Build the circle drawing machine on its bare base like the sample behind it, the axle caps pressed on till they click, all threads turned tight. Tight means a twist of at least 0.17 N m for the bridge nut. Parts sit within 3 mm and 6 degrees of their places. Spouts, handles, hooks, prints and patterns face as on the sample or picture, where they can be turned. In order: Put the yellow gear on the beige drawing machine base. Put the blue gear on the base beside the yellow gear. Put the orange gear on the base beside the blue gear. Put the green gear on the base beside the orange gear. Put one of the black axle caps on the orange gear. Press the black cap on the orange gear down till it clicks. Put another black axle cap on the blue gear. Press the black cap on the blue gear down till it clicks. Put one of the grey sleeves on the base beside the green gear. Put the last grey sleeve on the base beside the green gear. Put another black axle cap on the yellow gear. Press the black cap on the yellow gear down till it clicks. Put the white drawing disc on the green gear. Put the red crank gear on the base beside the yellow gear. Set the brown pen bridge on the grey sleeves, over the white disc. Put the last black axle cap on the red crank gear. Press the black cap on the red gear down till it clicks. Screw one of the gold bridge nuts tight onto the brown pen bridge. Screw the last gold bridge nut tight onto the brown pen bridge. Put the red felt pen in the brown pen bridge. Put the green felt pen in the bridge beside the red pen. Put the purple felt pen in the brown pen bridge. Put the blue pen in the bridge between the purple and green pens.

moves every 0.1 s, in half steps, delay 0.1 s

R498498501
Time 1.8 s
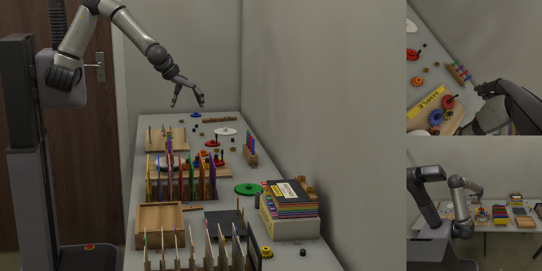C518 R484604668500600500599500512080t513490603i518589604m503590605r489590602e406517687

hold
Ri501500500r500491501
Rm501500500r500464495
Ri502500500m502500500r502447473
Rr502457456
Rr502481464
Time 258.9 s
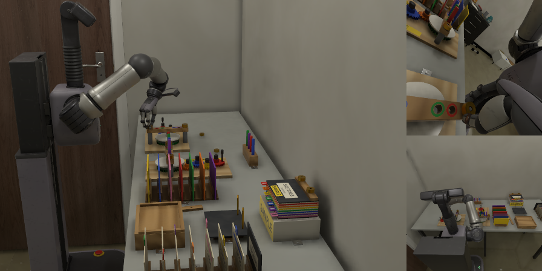C518 R444641730500600499447499415015t508525604i521551605m506556605r492536547e443573684

Rt499500500i500499500m499500500r500499500
R497496502t499499500i500501500m499502500
R497496502t500498500i500503500m500503500
R497486502t501497500i499504500m500504500
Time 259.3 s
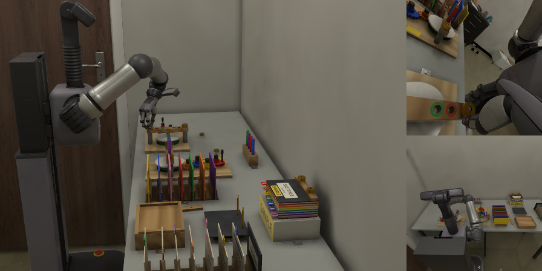C518 R444641730500600499447499415019t507523604i522553606m505557605r492535547e443573684

R498470501
R500454500i499502499m500499500
R500444500t500498500i500502500r500500501
R497450499t502499500i500502500r500499504
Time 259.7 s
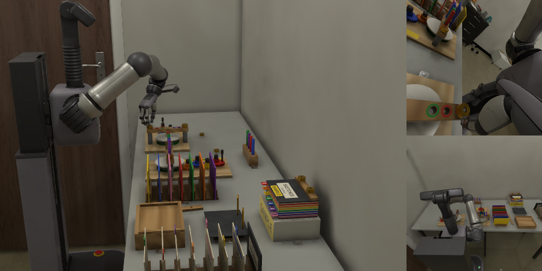C518 R444636730500600499447500415025t508521604i521557605m506559605r492535547e442571684

Rt503500500i499501500r500499506e488484496
Rt504500500i499501500r500499506
R500494500m500501500r500500504
Rr500500503
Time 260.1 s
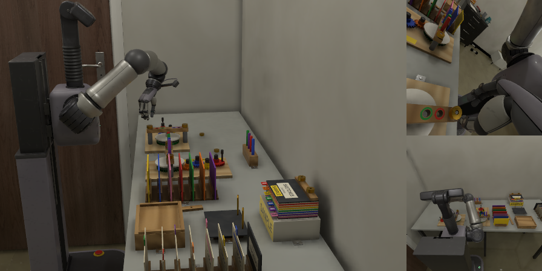C518 R444631730500600499447500415025t511520604i520558605m506558605r492534553e440569683

hold
hold
R498500501e519518492
Re536538486
Re547556481
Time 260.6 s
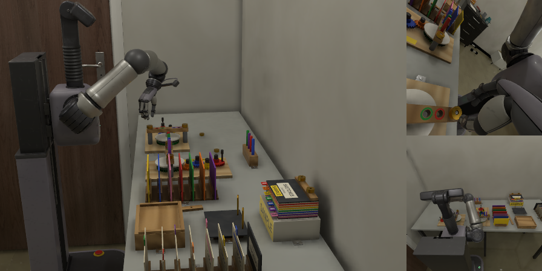C518 R444631730501600499447500415026t512520604i520559605m506559605r492534555e441569683

Re548564483
Re545568485
hold
hold
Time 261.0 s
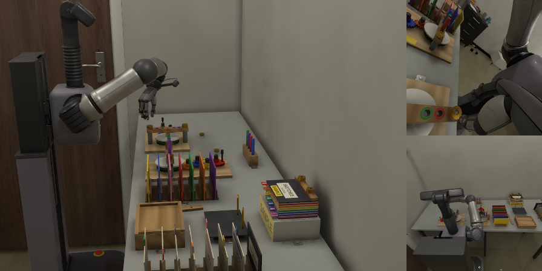C518 R444631730500600499447500415026t512520604i520559605m506559605r492534555e448578680

hold
hold
hold
B500505500
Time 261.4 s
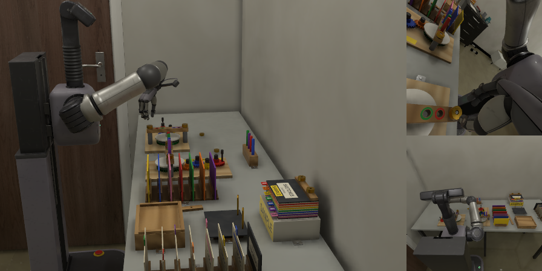C518 R444631730501600499447500415026t512520604i520559605m506559605r492534555e450582679

B501517500
B501533500
B502545500
R498500508 B502548500
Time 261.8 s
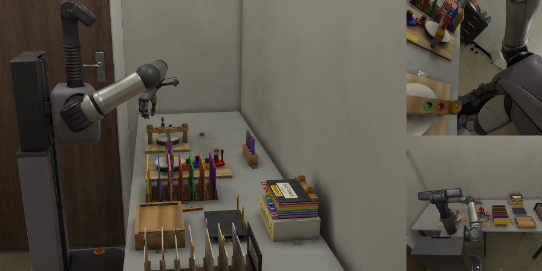C518 R443631735500600500447500415026t512520604i520559605m506559605r492534555e449582686

B502542500
B501529500
B501513500
hold
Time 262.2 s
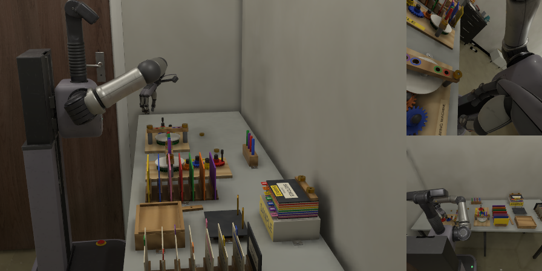C518 R442631755500600499447499415026t512520604i520559605m506559605r492534555e448582703

hold
hold
hold
hold
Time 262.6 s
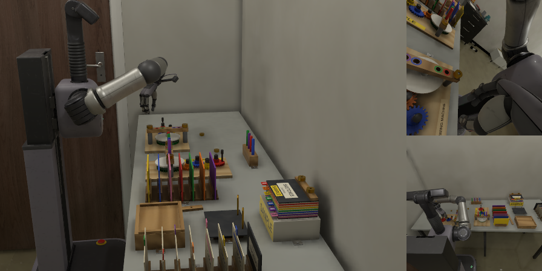C518 R442631754500600499447500415026t512520604i520559605m506559605r492534555e448582704

hold
R499496498
R503482498500504500500e492482495
R512468492500514500500e486468490
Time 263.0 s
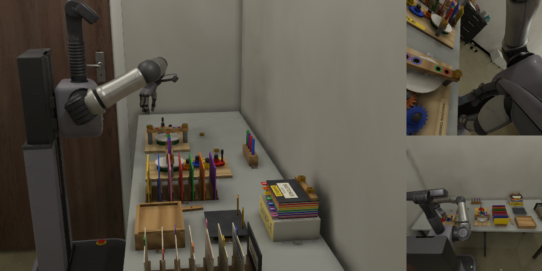C518 R442631754500600499447499415026t512520604i520559605m506559605r492534555e448582704

R534466475500538500500
R560474456500566500500
R581488441500586500500
R591496434500596500500
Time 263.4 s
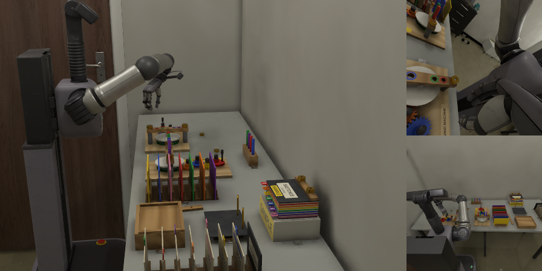C518 R448626750500600499429500430026t512520604i520559605m506559605r492534555e447578700

R592500433500600500500e521520410
R592502433500602500500
R592504433500602500500
R592504433500602500500
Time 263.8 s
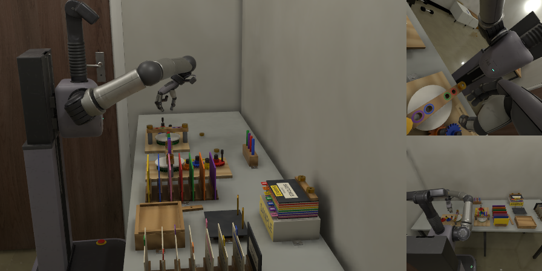C518 R463627740500600499403499478026t512520604i520559605m506559605r492534555e450580686

R593502435500602500500
R593502435500600500500
R592502433499600498500e496524428
R592502433499600498500e496532428
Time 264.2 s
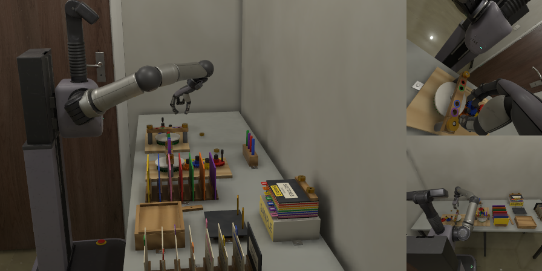C518 R478627729499600500406499533026t512520604i520559605m506559605r492534555e450582673

R592502433500602500500e496540428
R591502434500602500500e490532433
R591502434500602500500e488522441
R591502434500602500500
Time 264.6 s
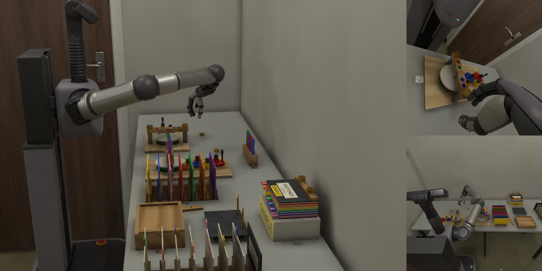C518 R493628718499600500438499579026t512520604i520559605m506559605r492534555e450587662

R593502435500602500500
R593502435500600500500
R593502435499600498500
R591502434499600498500
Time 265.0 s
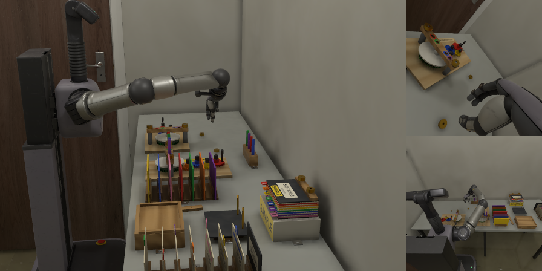C518 R508629707498600501490499600026t512520604i520559605m506559605r492534555e447589655

R591502434499602498500
R591502434499602498500
R593500435499602498500
R593500435499602498500
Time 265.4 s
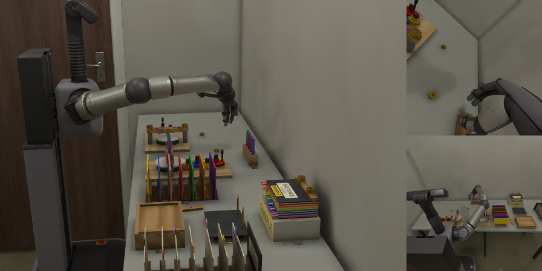C518 R523629696499600501545500589026t512520604i520559605m506559605r492534555e445588652

R592502436499600498500
R587506439501596497500
R569516453501576497500
R547526470499554498500
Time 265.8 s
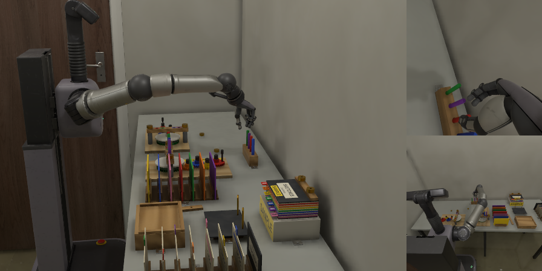C518 R538630686499600501585500553026t512520604i520559605m506559605r492534555e447586656

R525524484
hold
R502504499499504498500
hold
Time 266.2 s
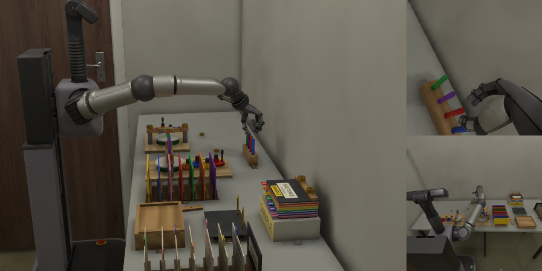C518 R543634683500600501593500537026t512520604i520559605m506559605r492534555e449587659

hold
hold
R498512504t500504500i500495500m500495500
R498526504
R498538504i500494500m500495500
